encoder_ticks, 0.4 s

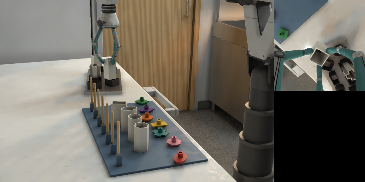R joints 92 73 -94 95 -90 87 -86, 486 -408 1023, 1 0 -100, 30 -95 0, 41, tips 0 -25 199, 23 14 199, -25 14 199. Torso joints 443. Base. Camera 903 1022 1425, -33 -88 -34, -94 35 0
3094,2884,977,3125,1021,3037,1067,41,0,-25,199,23,14,199,-25,14,199,443,0,0,2048

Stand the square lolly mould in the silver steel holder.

3069,2991,987,3077,1015,3030,796,26,0,-19,198,14,8,197,-16,10,197,443,0,0,2048
